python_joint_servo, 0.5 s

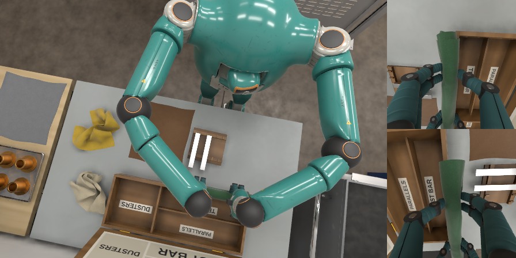R joints 106 37 -82 68 101 -87 -128, 563 -70 988, -1 1 -100, -100 0 1, 23, tips 0 -18 146, 12 23 147, -12 23 148. L joints 103 36 -77 68 -84 91 53, 563 65 987, 0 1 -100, 100 -1 0, 24, tips 0 18 146, 12 -23 147, -12 -23 146. Torso joints 469. Base. Camera 474 -104 1804, -16 -3 -99, -19 98 0
right.servo_j([1.845, 0.654, -1.425, 1.184, 1.766, -1.521, -2.231])
right.gripper.move(0.023)
right.move_thumb(0.000, -0.018, 0.146)
right.move_index(0.012, 0.023, 0.147)
right.move_middle(-0.012, 0.023, 0.148)
left.servo_j([1.802, 0.626, -1.335, 1.179, -1.463, 1.580, 0.925])
left.gripper.move(0.024)
left.move_thumb(0.000, 0.018, 0.146)
left.move_index(0.012, -0.023, 0.147)
left.move_middle(-0.012, -0.023, 0.146)
torso.move(0.469)
base.move(0.000, 0.000, 0.000)

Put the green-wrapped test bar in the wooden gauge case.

right.servo_j([1.846, 0.654, -1.425, 1.186, 1.767, -1.524, -2.229])
right.gripper.move(0.008)
right.move_thumb(0.000, 0.012, 0.131)
right.move_index(0.012, -0.002, 0.138)
right.move_middle(-0.012, -0.002, 0.138)
left.servo_j([1.801, 0.630, -1.335, 1.184, -1.463, 1.582, 0.927])
left.gripper.move(0.008)
left.move_thumb(0.000, -0.010, 0.131)
left.move_index(0.012, 0.000, 0.139)
left.move_middle(-0.012, -0.001, 0.139)
base.move(0.010, -0.019, 0.000)
